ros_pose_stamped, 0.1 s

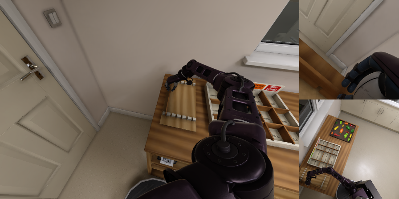R 485 -464 63, 0 0 -100, 75 66 0, 11, tips 13 27 104, 18 51 105, 4 51 105, -10 52 102, -23 54 92. Base. Head -34 49. Camera 115 -48 583, 54 -37 -75, -56 -83 0
pose: {position: {x: 0.4845, y: -0.4641, z: 0.0627}, orientation: {x: 0.411, y: 0.912, z: 0.000, w: 0.001}}
gripper: {position: 0.0111}
thumb: {thumb_x: 0.0132, thumb_y: 0.0274, thumb_z: 0.1044}
index: {index_x: 0.0176, index_y: 0.0512, index_z: 0.1050}
middle: {middle_x: 0.0037, middle_y: 0.0509, middle_z: 0.1053}
ring: {ring_x: -0.0101, ring_y: 0.0518, ring_z: 0.1024}
little: {little_x: -0.0229, little_y: 0.0539, little_z: 0.0921}
base: {forward: 0.0000, left: 0.0000, turn_left: 0.000}
head: {pan: -0.600, tilt: 0.851}

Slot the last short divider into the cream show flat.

pose: {position: {x: 0.4853, y: -0.4654, z: 0.0494}, orientation: {x: 0.411, y: 0.911, z: 0.000, w: 0.001}}
gripper: {position: 0.0110}
thumb: {thumb_x: 0.0132, thumb_y: 0.0278, thumb_z: 0.1044}
index: {index_x: 0.0176, index_y: 0.0513, index_z: 0.1050}
middle: {middle_x: 0.0037, middle_y: 0.0501, middle_z: 0.1053}
ring: {ring_x: -0.0100, ring_y: 0.0518, ring_z: 0.1024}
little: {little_x: -0.0229, little_y: 0.0540, little_z: 0.0921}
base: {forward: -0.0001, left: -0.0001, turn_left: 0.000}
